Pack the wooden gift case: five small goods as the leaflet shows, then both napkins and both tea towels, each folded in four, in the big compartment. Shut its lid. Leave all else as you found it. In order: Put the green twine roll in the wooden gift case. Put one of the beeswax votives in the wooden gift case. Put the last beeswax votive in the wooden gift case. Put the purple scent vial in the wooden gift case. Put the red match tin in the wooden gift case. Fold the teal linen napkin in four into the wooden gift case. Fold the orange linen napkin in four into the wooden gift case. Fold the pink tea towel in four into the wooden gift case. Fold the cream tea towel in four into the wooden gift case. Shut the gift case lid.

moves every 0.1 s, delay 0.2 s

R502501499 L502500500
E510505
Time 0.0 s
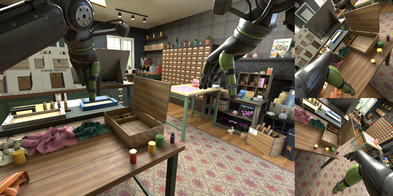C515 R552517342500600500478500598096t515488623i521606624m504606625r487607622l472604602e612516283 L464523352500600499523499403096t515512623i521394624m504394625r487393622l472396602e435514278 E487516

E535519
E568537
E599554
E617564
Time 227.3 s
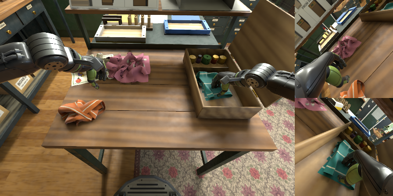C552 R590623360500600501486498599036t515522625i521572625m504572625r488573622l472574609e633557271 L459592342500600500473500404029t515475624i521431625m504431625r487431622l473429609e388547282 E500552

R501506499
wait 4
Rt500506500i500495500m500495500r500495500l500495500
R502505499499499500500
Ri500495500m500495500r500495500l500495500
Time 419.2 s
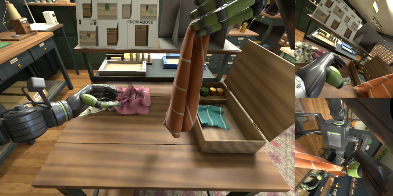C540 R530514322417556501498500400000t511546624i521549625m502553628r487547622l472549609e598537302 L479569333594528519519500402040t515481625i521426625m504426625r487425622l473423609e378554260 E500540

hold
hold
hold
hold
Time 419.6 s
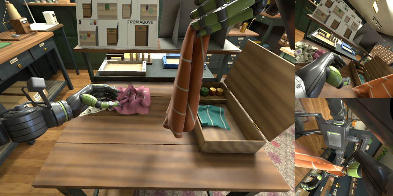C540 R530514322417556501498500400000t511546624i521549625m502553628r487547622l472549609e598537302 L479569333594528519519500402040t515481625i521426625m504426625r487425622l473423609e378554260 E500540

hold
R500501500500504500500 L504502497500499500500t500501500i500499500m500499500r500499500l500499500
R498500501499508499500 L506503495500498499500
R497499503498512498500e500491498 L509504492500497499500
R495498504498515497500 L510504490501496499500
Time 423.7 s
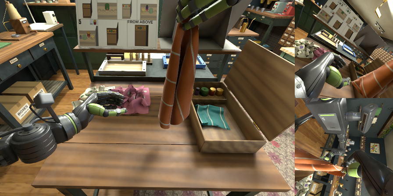C540 R525513328431564533455497411000t511546624i521549625m502553628r487547622l472549609e605534297 L484571328593524527528500404042t515482625i521425625m504425625r487424622l473422609e380558264 E500540

hold
hold
hold
R499501502500504500500 L502500501
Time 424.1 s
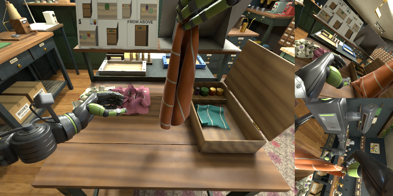C540 R525513328431564533455497411000t511546624i521549625m502553628r487547622l472549609e605534297 L484571328593524527528500404042t515482625i521425625m504425625r487424622l473422609e380558264 E500540

R497500505499509499500 L501500503500501501500
R496499508499514498500e495486499 L501500506500502501500
R494499511498517498500e496485498 L501501508500503501500
R493499512498518498500 L502501509500503501500
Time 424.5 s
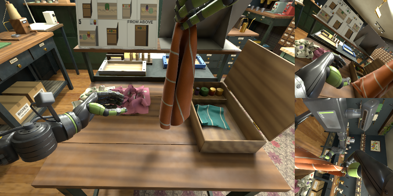C540 R524513329434565537449497414000t511546624i521550625m502553628r487547622l472549609e605533297 L484571329593525527528500404042t515482625i521425625m504425625r487424622l473422609e380558265 E500540

R493499513498519498500 L502501509500502501500
R493499513499519498500 L501501509500502502500
R493499513499519498500 L501500509500503502500
R492499513498519498500 L502500509500503501500
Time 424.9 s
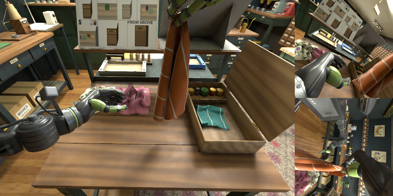C540 R521513335448569550428497430000t511546624i521550626m502553628r487547622l472549609e606530295 L484572333594526523524500403042t515482625i521425625m504425625r487424622l473422609e380557266 E500540

R492499513498519499500 L501501510500503501500
R492499513499519499500e485478499 L501501509499502502500
R493499513499518498500 L501500508500502502500
R495499510499515498500 L502500507500502501500
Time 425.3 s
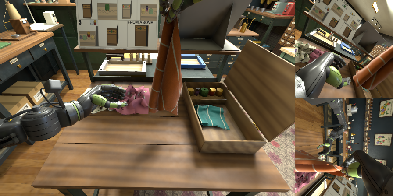C540 R518512342466572560412498453000t511546624i521550626m502554628r487547622l472549609e604525294 L484572337594528519519500402042t515482625i521425625m504425625r487424622l473422609e381556267 E500540

R496500507499511499500 L501501505
R499500503500506500500 L502501502500501500500
R501500500500502500500
hold
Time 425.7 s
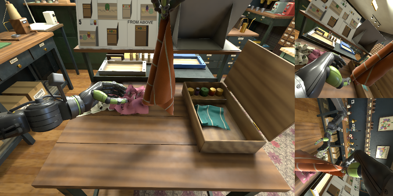C540 R515512348482574565403500474000t511546624i521550626m502554628r487547622l472549609e601518293 L484572341594529516517500401042t515482625i521425625m504425625r487424622l473422609e382554269 E500540

hold
hold
hold
hold
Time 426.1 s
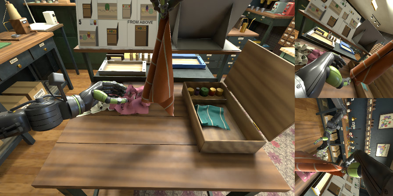C540 R515512348484574565403500476000t511546624i521550626m502554628r487547622l472549609e601518293 L484572341594529515516500401042t515482625i521425625m504425625r487424622l473422609e382554269 E500540

hold
hold
hold
L501502499
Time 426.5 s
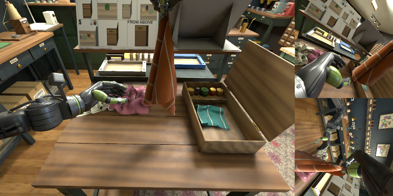C540 R515512348484574565403500476000t511546624i521550626m502554628r487547622l472549609e601518293 L484572341594529516516500401042t515482625i521425625m504425625r487424622l473422609e382554269 E500540

hold
L502501499
hold
hold
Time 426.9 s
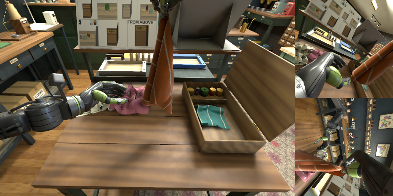C540 R515512348484574565403500476000t511546624i521550626m502554628r487547622l472549609e601518293 L484572341594529516516500401042t515482625i521425625m504425625r487424622l473422609e382554269 E500540

hold
hold
hold
hold
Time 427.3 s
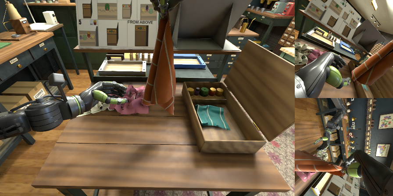C540 R515512348484574565403500476000t511546624i521550626m502554628r487547622l472549609e601518293 L484572341594529516516500401042t515482625i521425625m504425625r487424622l473422609e382554269 E500540

hold
hold
hold
hold
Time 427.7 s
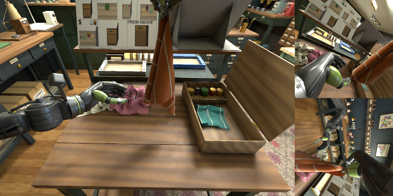C540 R515512348484574565403500476000t511546624i521550626m502554628r487547622l472549609e601518293 L484572341594529516516500401042t515482625i521425625m504425625r487424622l473422609e382554269 E500540

hold
hold
hold
hold
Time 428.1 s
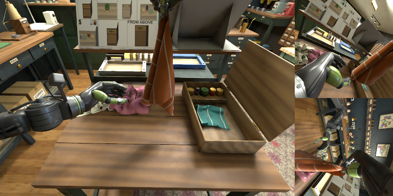C540 R515512348484574565403500476000t511546624i521550626m502554628r487547622l472549609e601518293 L484572341594529516516500401042t515482625i521425625m504425625r487424622l473422609e382554269 E500540

hold
hold
hold
hold
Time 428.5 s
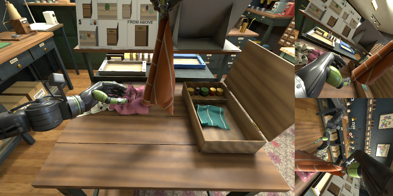C540 R515512348484574565403500476000t511546624i521550626m502554628r487547622l472549609e601518293 L484572341594529516516500401042t515482625i521425625m504425625r487424622l473422609e382554269 E500540

hold
hold
hold
hold
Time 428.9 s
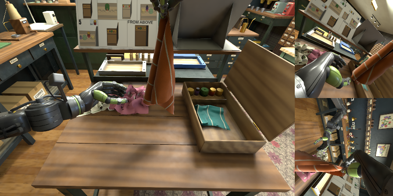C540 R515512348484574565403500476000t511546624i521550626m502554628r487547622l472549609e601518293 L484572341594529516516500401042t515482625i521425625m504425625r487424622l473422609e382554269 E500540

hold
hold
hold
hold
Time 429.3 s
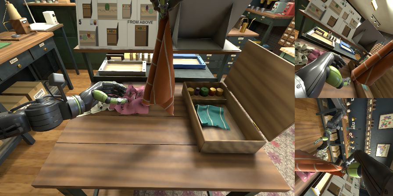C540 R515512348484574565403500476000t511546624i521550626m502554628r487547622l472549609e601518293 L484572341594529516516500401042t515482625i521425625m504425625r487424622l473422609e382554269 E500540

L506502500
L511503501
L517504502
L521504504
L524505504
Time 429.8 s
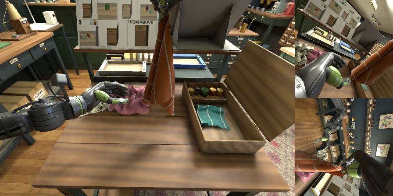C540 R515512348484574565403500476000t511546624i521550626m502554628r487547622l472549609e601518293 L486573341594529515516500401042t515482625i521425625m504425625r487424622l473422609e383555271 E500540

L524505504
L523505504
L522505504
L518504503
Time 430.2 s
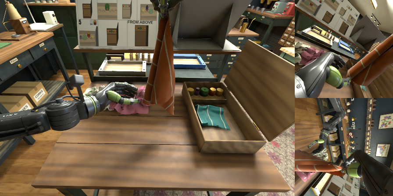C540 R515512348484574565403500476000t511546624i521550626m502554628r487547622l472549609e601518293 L495574343594529515516500401042t515482625i521425625m504425625r487424622l473422609e388558280 E500540

L513503502
L507501500
L504500499
hold
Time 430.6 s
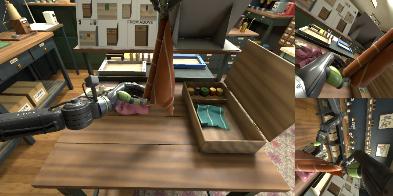C540 R515512348484574565403500476000t511546624i521550626m502554628r487547622l472549609e601518293 L502576345594529515516500401042t515482625i521425625m504425625r487424622l473422609e393561286 E500540

hold
L501501499
hold
Lt500494500i500504500m500505500r500505500l500504500
hold
L501501499t500494500i500504500m500505500r500505500l500504500
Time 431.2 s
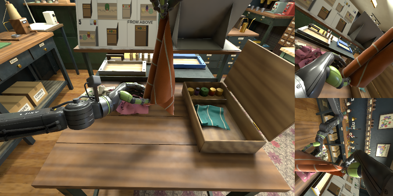C540 R515512348484574565403500476000t511546624i521550626m502554628r487547622l472549609e601518293 L503576345594529516516500401042t515482625i521425625m504425625r487424622l473423609e394561286 E500540

Lt500495500i500504500m500505500r500505500l500504500
Lt500495500i500504500m500505500r500505500l500504500
Lt500495500i500504500m500505500r500505500l500504500
Lt500495500i500504500m500505500r500505500l500505500
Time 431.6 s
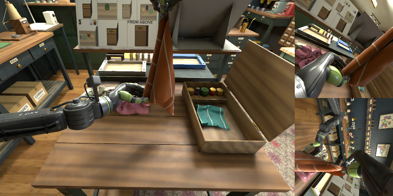C540 R515512348484574565403500476000t511546624i521550626m502554628r487547622l472549609e601518293 L502576345594529516516500401027t515474625i521431625m504432625r487432622l473428609e394561286 E500540

Lt500495500i500504500m500505500r500505500l500505500
Lt500495500i500504500m500505500r500506500l500505500
Lt500495500i500504500m500505500r500506500l500506500
Lt500495500i500504500m500505500r500506500l500506500
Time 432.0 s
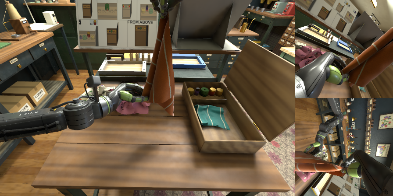C540 R515512348484574565403500476000t511546624i521550626m502554628r487547622l472549609e601518293 L502576345594529516516500401016t515468625i521436625m504438625r487438622l473434609e394561286 E500540

Lt500495500i500505500m500505500r500506500l500506500
Lt500495500i500505500m500505500r500506500l500506500
Lt500495500i500505500m500505500r500506500l500506500
Lt500494500i500505500m500506500r500506500l500506500
